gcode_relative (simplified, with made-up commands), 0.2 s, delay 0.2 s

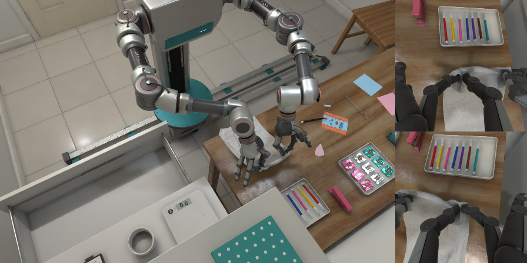R 815 -77 854, 51 16 -85, 22 -97 -5, 0, tips 0 -11 145, 23 100 132, 0 7 145, -23 99 132. L 817 45 865, 50 -17 -85, -17 -98 10, 1, tips 0 11 145, 23 -100 131, 0 -8 145, -23 -100 131. Base. Camera 1044 -497 1857, -42 25 -87, 50 86 1

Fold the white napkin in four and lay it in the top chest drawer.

T1 G91 G1 X13.7 Y0.4 Z2.1 A0.0 B-1.8 C0.1 S0.0
T2 G91 G1 X13.6 Y0.0 Z1.8 A-0.1 B-1.7 C0.4 S0.0
